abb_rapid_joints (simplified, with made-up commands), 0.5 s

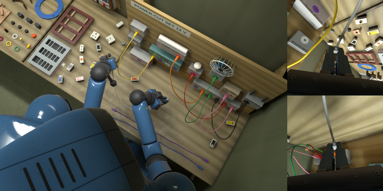R joints -48 10 94 -40 -102 67, 459 -6 134, 45 -45 -78, 52 83 -18, 10. L joints 13 -7 134 -6 -89 31, 469 326 238, 57 23 -79, -63 73 -25, 10. Torso joints 756. Base. Camera 92 -121 1530, 23 15 -96, 53 -85 -1
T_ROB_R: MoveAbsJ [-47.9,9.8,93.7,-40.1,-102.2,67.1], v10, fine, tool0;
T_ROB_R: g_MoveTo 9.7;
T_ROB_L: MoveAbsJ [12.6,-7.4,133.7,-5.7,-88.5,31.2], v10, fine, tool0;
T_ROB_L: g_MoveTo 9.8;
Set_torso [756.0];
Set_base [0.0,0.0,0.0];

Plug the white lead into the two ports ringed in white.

T_ROB_R: MoveAbsJ [-48.0,17.2,87.8,-38.6,-96.1,54.1], v200, fine, tool0;
T_ROB_R: g_MoveTo 0.0;
T_ROB_L: MoveAbsJ [24.8,-4.6,123.9,23.3,-79.5,14.6], v300, fine, tool0;
T_ROB_L: g_MoveTo 0.0;
Set_base [-0.1,0.0,0.0];
